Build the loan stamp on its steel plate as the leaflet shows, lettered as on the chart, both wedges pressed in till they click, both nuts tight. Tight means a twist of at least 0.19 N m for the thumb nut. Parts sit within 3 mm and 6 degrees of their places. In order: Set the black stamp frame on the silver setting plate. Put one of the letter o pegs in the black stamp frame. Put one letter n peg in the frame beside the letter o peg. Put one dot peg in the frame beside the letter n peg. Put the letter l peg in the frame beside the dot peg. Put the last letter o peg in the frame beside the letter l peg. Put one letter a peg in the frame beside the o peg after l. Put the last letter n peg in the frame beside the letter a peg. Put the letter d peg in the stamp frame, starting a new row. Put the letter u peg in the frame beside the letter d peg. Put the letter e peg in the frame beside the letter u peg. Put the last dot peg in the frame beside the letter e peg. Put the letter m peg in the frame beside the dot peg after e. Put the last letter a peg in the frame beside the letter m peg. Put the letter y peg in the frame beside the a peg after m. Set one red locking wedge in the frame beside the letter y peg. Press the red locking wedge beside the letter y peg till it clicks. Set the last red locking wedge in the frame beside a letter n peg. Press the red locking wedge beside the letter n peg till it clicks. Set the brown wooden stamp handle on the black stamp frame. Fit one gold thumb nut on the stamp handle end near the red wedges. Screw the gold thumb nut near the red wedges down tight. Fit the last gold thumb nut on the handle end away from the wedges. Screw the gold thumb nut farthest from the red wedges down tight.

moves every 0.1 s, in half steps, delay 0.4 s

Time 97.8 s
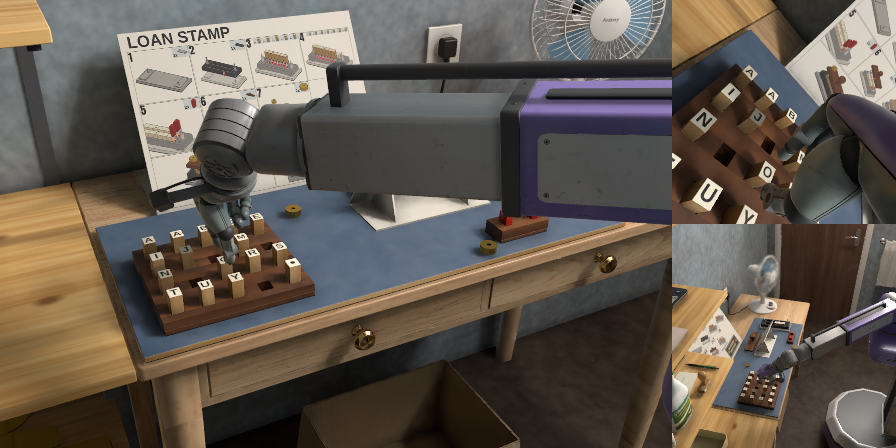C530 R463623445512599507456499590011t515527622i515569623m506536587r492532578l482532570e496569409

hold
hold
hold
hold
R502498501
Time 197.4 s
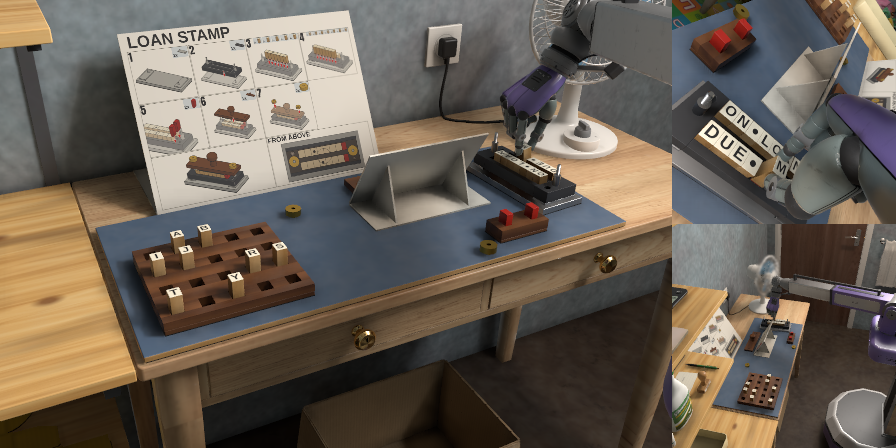C530 R584622529503599513413509451000t515536622i516563622m507532571r492529564l483531556e606566514

R505510498
R503510499499500502500
R503506499
R503502499
hold
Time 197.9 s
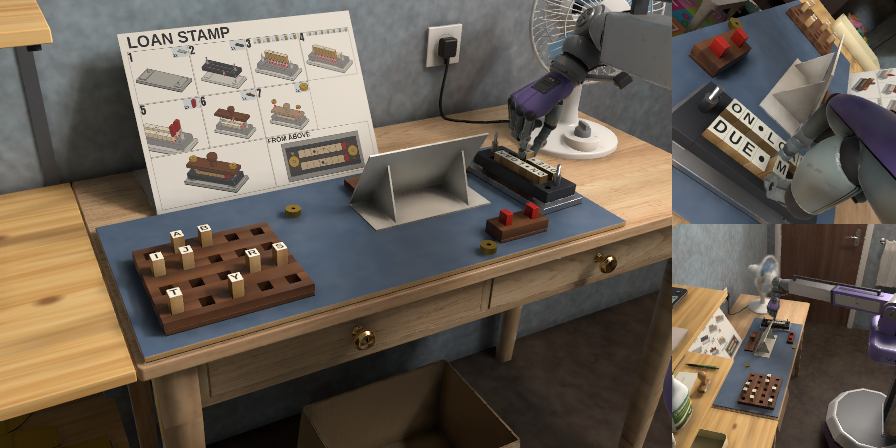C530 R585625529492600505413495451000t515536622i516564622m507532571r492529564l483531556e613572519

R501500498
hold
hold
R503498499t501509497i501491498
R504496500t500502500i500498500
R506496502t500499500i500501500r500500501
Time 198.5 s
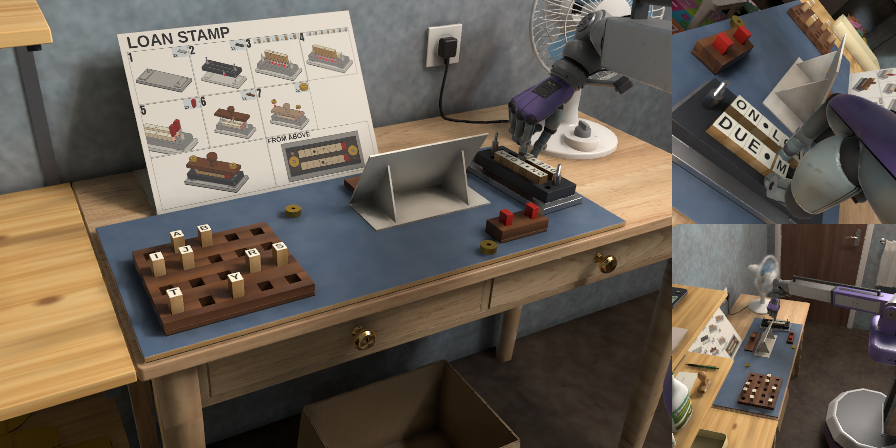C530 R586626529491600505413495451000t515536622i516564622m507532571r492529564l483531556e614573519

R504494502r500500501
R503486499t500499500r500500499
R496474498500502500500t500498500i500500499r500500499
R467458495501512498500t500496500i500502500
R430448491503522499500t500496500i500503500m500500502r500500501l500500501
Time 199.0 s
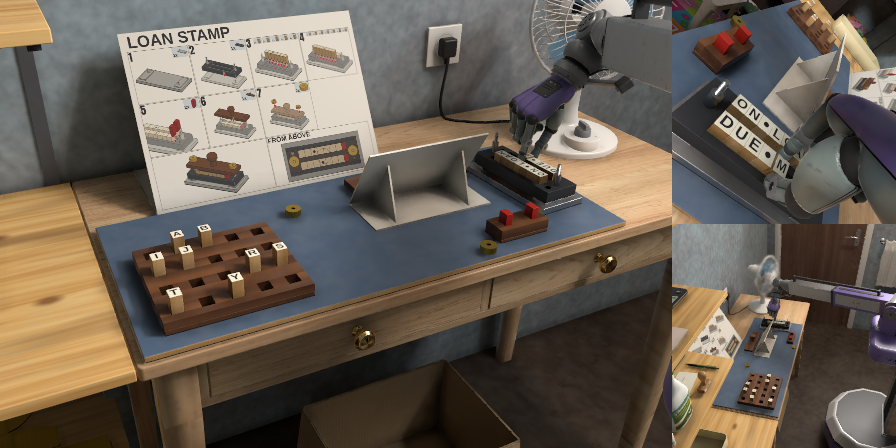C530 R586626530491600505413495451000t515536622i515567623m507532570r492529565l483531556e614573519

R400452485503528499500t500493500i500503500m500502506r499501507l500500506
R386464482504532500500m500501506r499501506l500499508
R385472479505534498500m500502511l500500506
R384474477504536500500i500499500m500502508r500501503l500500506
R383476474504536500500r500501503
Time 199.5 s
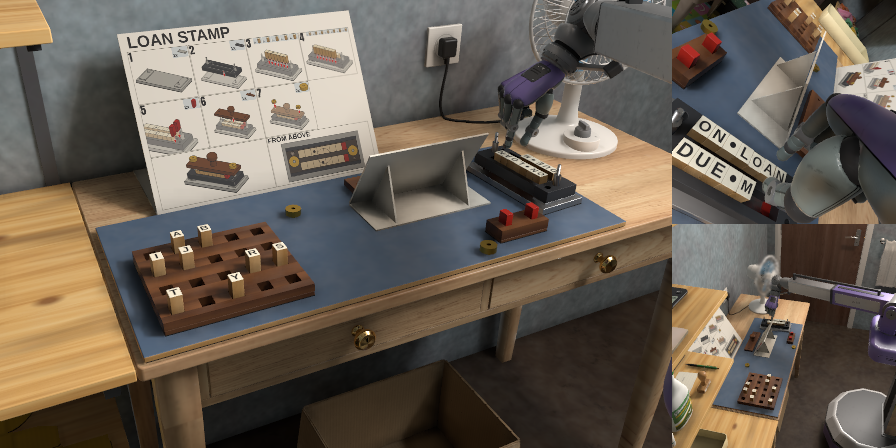C530 R577618529493600506408496460004t515531622i516569623m507532572r492529565l483531557e609567516

R383482470504536500500m499501503r500501503l500500504
R381490465504536500500m499501504r500501503l500501502
R384498462504534500500m500501503r500501503l500501502
R385504460504534500500m500501502l500501502
R386506456505534498500l500501503
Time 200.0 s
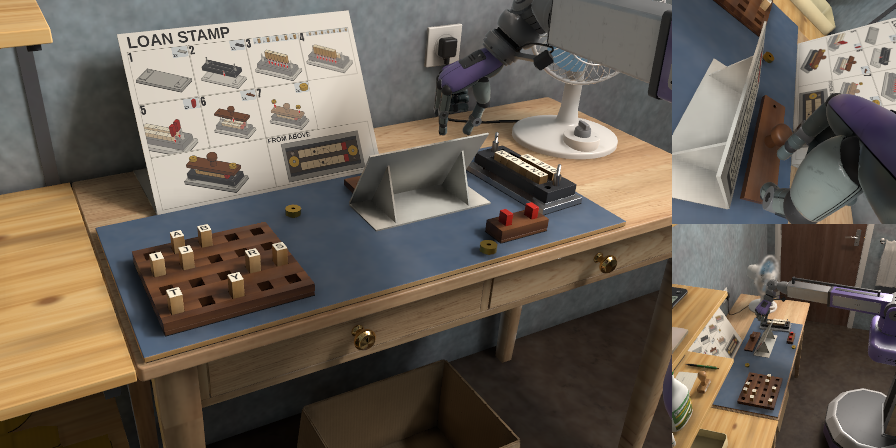C530 R548612524498599511401499489010t515527622i516569623m507535583r492530574l482530566e586560503

R386508452505536498500
R387506448504536500500
R390506447504534500500l500501501
R391506443504534500500
R395506440505534498500
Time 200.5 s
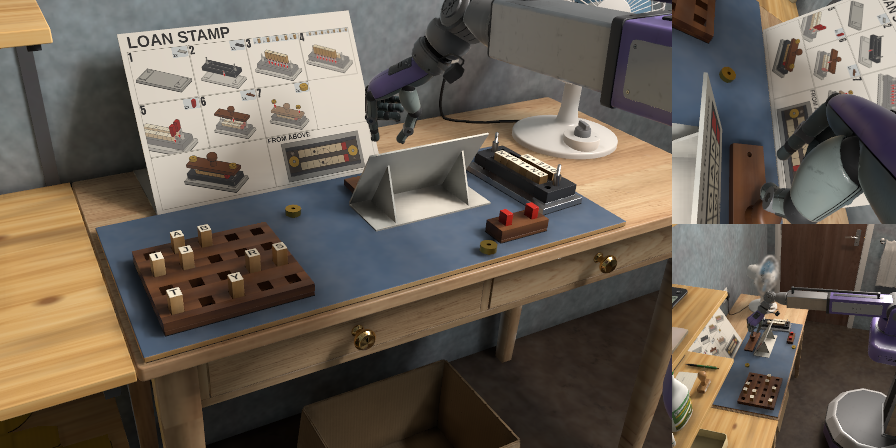C530 R519612515504599513402501519010t515527622i516569623m506536587r492532578l482532570e560559486

R396506436505536498500
R398506433505536498500
R400506432504534500500
R404506429504534500500
R407506426503534499500
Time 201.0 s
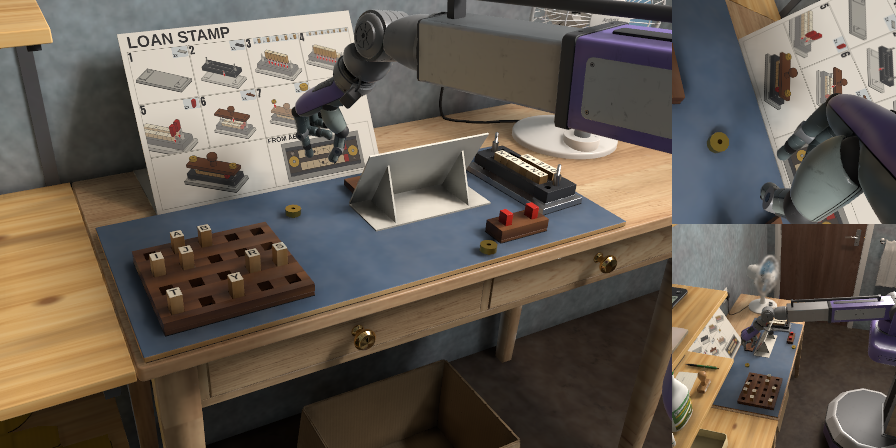C530 R492614501510598514412502547010t515527622i516569623m506536587r492532578l482532570e532561467

R407506421503534499500
R408506419503536499500
R410506418503536497500
R416506419503534497500
R428518428503530499500
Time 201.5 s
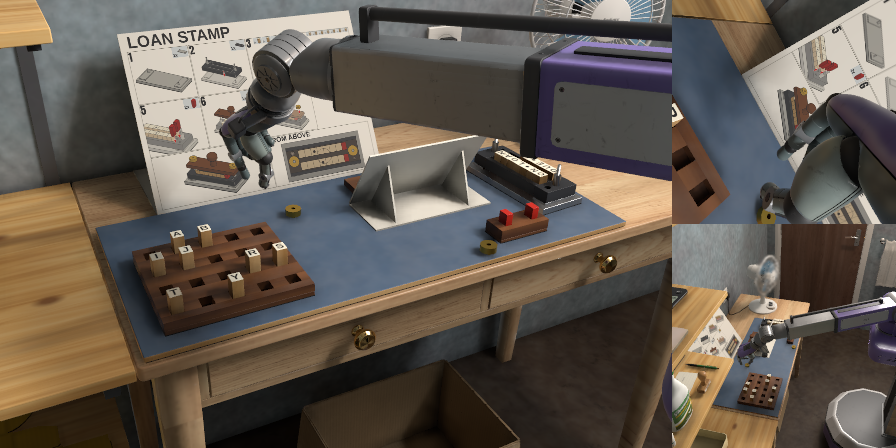C530 R467616483516598513430502571010t515527622i516569623m506536587r492532578l482532570e505563446

R445528443503524499500
R470522468503514499500
R490508487
hold
hold
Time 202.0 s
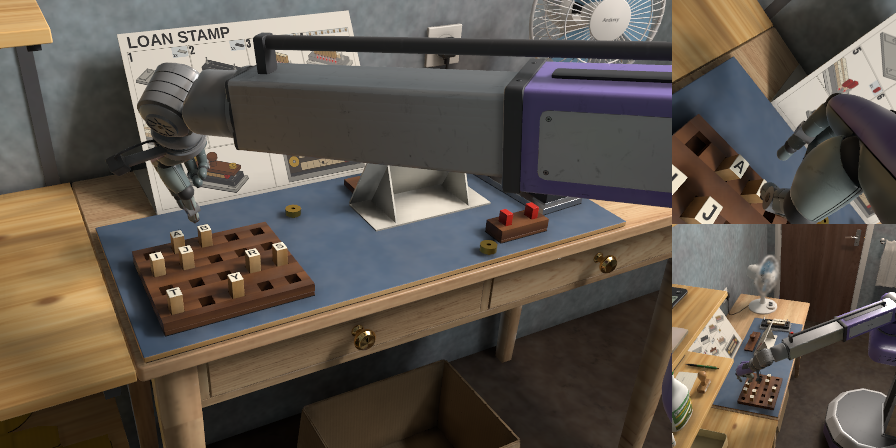C530 R445621463522597511455500589010t515527622i516569623m506536587r492532578l482532570e473568424

hold
hold
hold
R504496502
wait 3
R503508499
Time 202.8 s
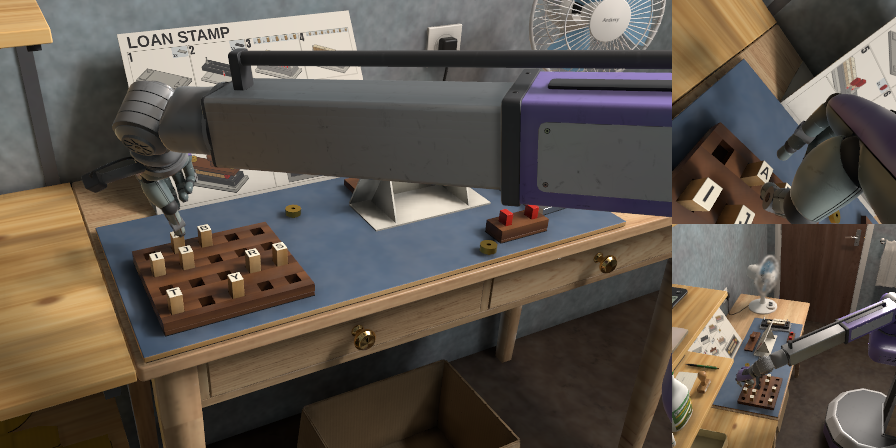C530 R444622461522597511457500590010t515527622i516569623m506536587r492532578l482532570e471569422

R503520499499500502500
R503526499
R502524501
R502514501
hold
R503498499
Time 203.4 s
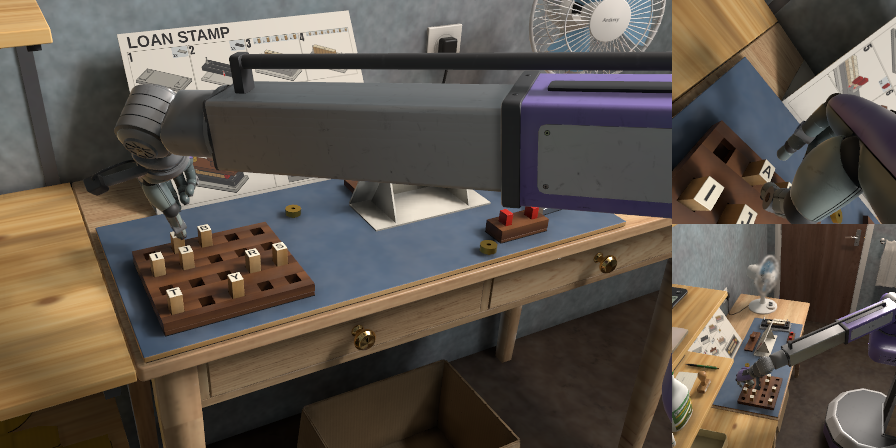C530 R444625462522597510457500590010t515527622i516569623m506536587r492532578l482532570e472572423

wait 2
Rt500503500i500498500
Rt500505500i500497500
Ri500496500
Rt500504500i500495499
Rt500504500i500495499
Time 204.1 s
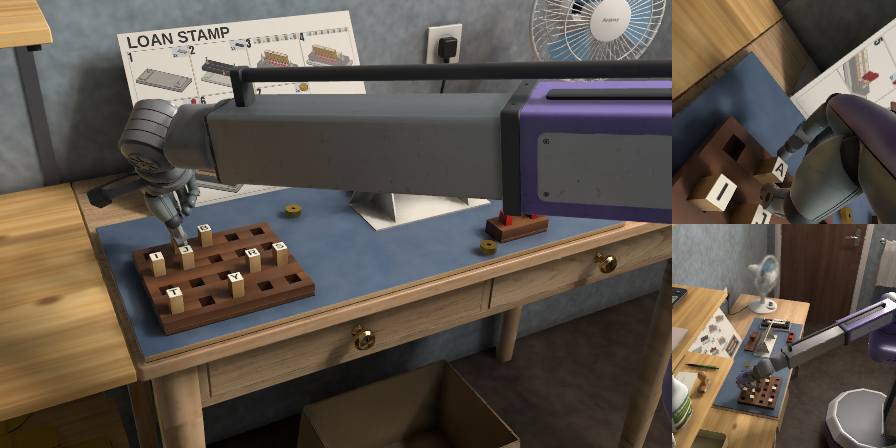C530 R444628462521597510457500590010t515527622i516569623m506536587r492532578l482532570e472574423

Rt500504500i500497500
Rt500502499i500502500
Rt501507497i501496499m500499498r500499497l501500498
Rt501511496i502490498m500498496r500499496l501499496
Rt501510496i502488497m500498496r500499496l502499496
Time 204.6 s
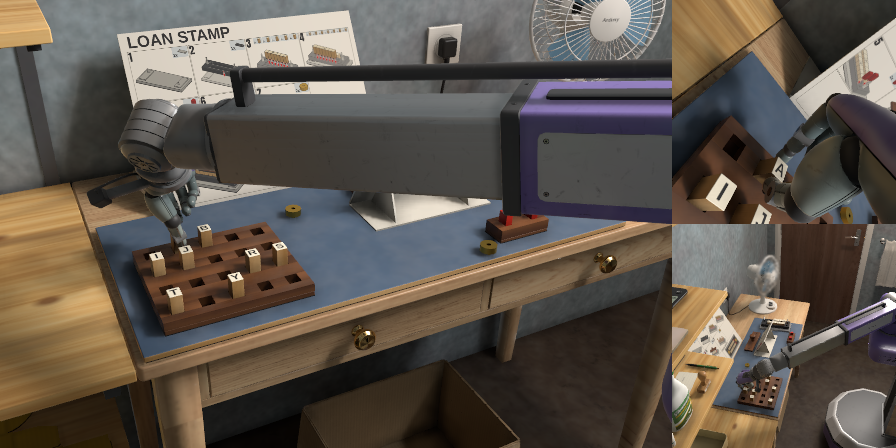C530 R444628462521597510457500590002t515532622i516563622m506536587r492532578l482532570e472574423

Rm500498496r500499496l502499496
Rt501510496i501488497m500498496r500499496l502500496
Rm501499496r500499496l501499496
Ri501490498m501499496r500499496l501499496
Ri502489498m500499496r500499496l500499496
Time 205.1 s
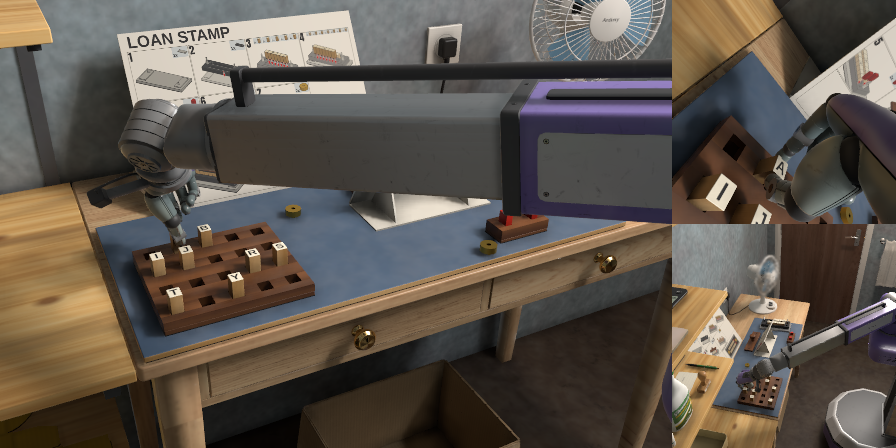C530 R444628462521597510457500590000t516535621i516563622m506534583r492531575l483531566e472574423

R503492499t501510497m500499496r500499496
R503462499t501513497i502487497m500499496r500499496l500500498
R506430502500498500500t501513496m500499496r500500496l500501498
R529416514498488499500
R558424528499478497500t501515494i501489497m500500497r500500497
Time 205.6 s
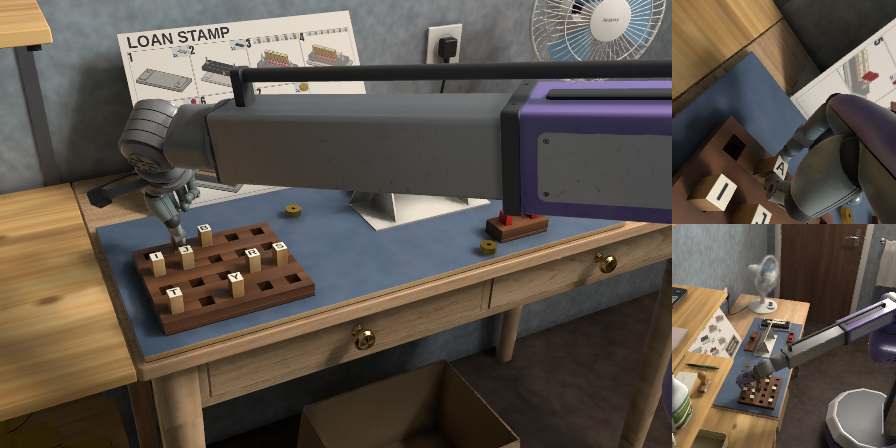C530 R444628462521597510457500590000t516535621i516563622m507533577r492529570l484530560e472574423

R583444540499470497500
R595462547499468497500
R603472550499466497500
R603476550499468497500
R604474553499468497500
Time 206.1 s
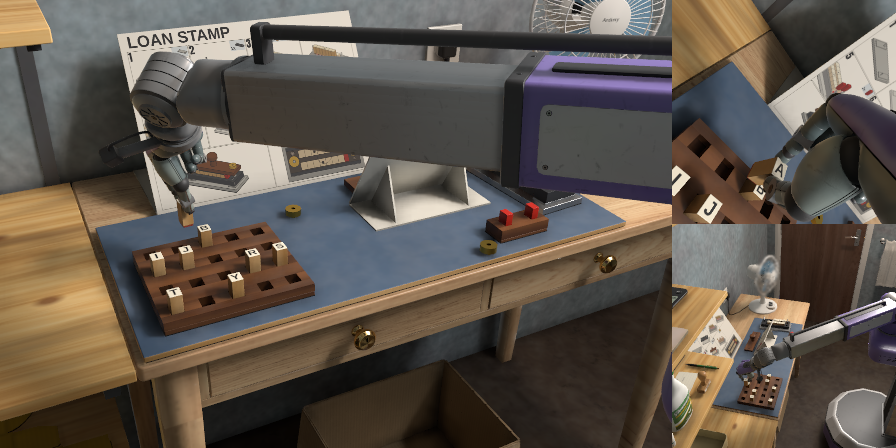C530 R451612465521597512448501585000t515534622i516561622m507532572r492529565l483531557e484559427

R604472553500468496500
R605472551500466496500
R605474551500466496500
R606474552499466497500t503515495m500501499r499500498
R604474553499468497500
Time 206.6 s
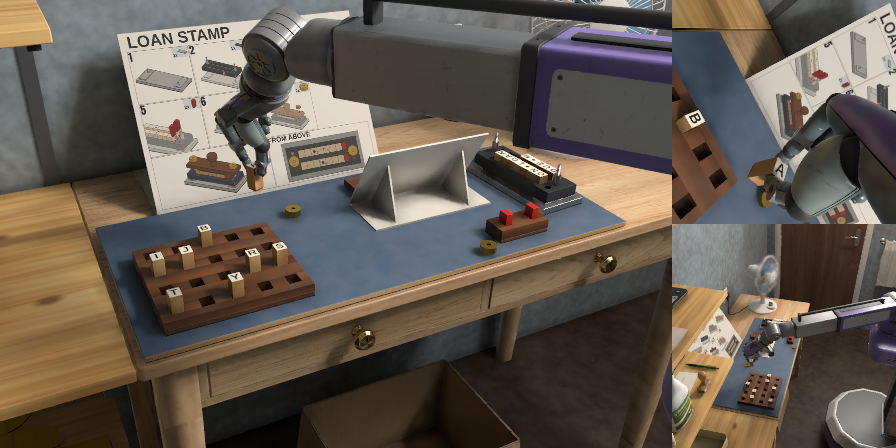C530 R474606477520597516428503569000t515534622i516561622m507532571r492529565l483531557e507555437

R604476553499468497500
R604480553500468496500
R605486551498466495500
R606494552498466495500
R608500552499466497500
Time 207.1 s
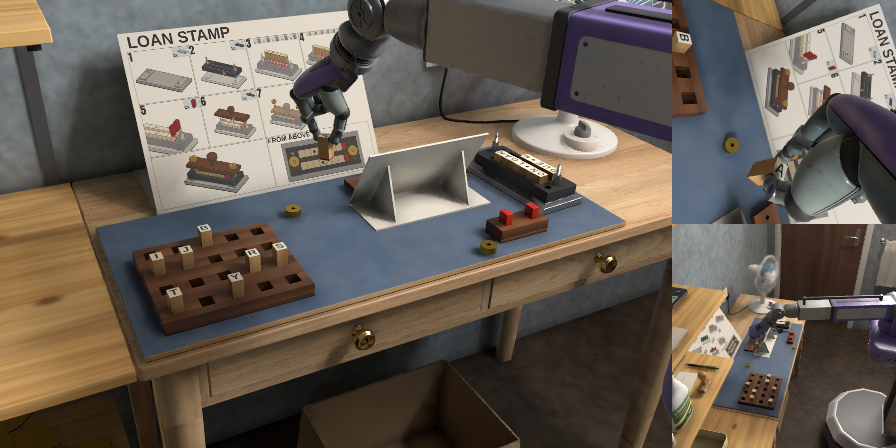C530 R499600490517596521411505546000t515534622i516561622m507532570r492528564l483531557e534549451

R608502552499468497500
R606504554500468496500
R604506553500468496500
R606508554498466495500
R605510551498468495500
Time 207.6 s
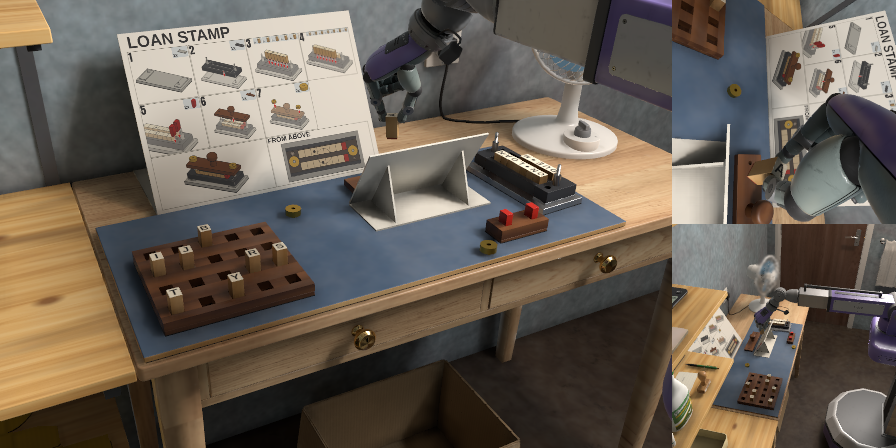C530 R527598505512596525402509515000t516534622i516561622m507533570r492528564l483531556e563547471

R605516551498468495500
R603524550499468497500
R599538549499466497500
R595548547500466496500
R590556545500468496500
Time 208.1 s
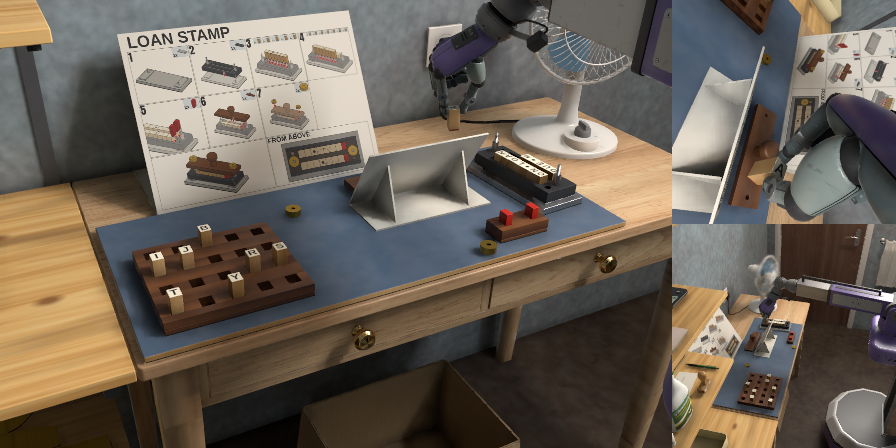C530 R550600517508596527401512490000t516534622i516561622m507533570r492528564l483531556e581547485

R582558542498470495500
R559554530500478496500
R531546515499486497500
R512528503
hold
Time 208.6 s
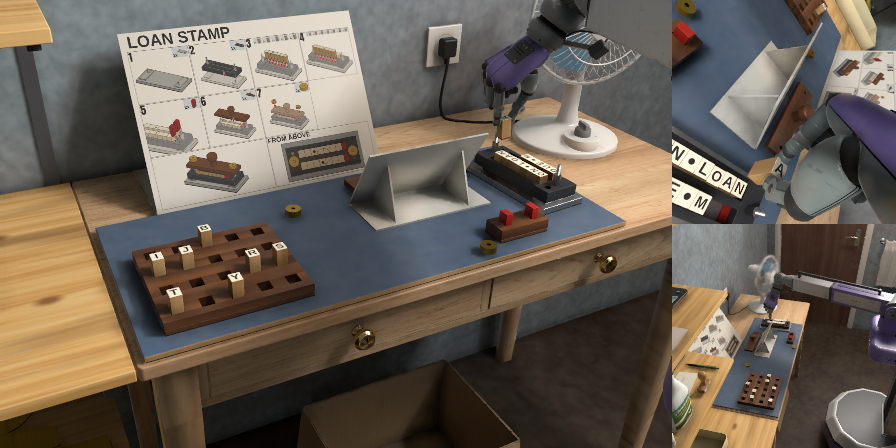C530 R574610529502596528409514462000t516534622i516561622m507533570r492528564l483531556e600556504

hold
hold
hold
hold
R499498497
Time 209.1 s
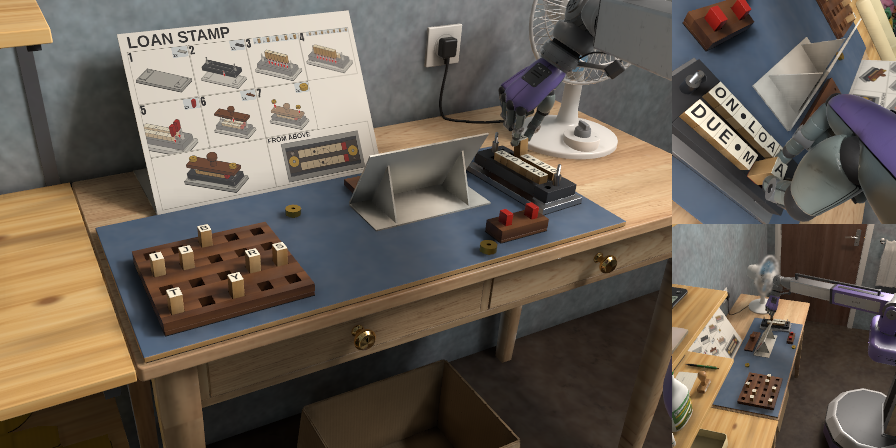C530 R582620533501596527414514451000t516534622i516561622m507533570r492528564l483531556e607564511

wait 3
R499500497503500499500
R497504497505500493500
R496506494504500491500
R496506494502500494500
R497504497
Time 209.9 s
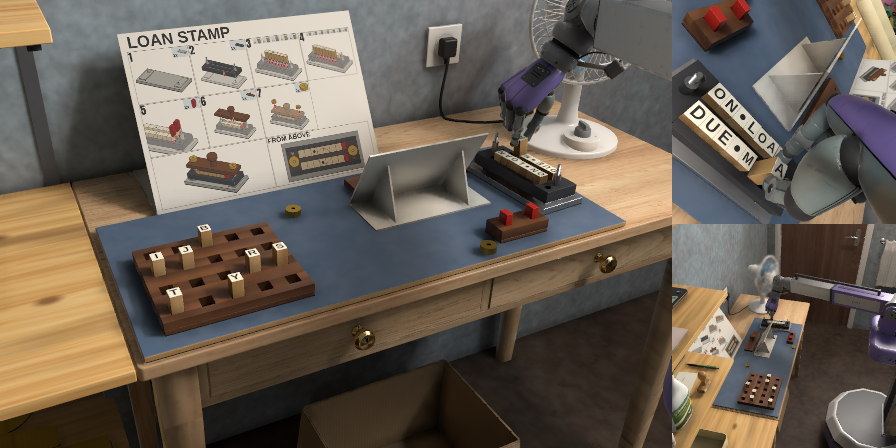C530 R582620533501596527414515452000t516534622i516561622m507533570r492528564l483531556e606564511

R495500496498500499500
R495500496496500500500
R503500499491502507500
R509504504486502514500t501515494
R511506505482500517500
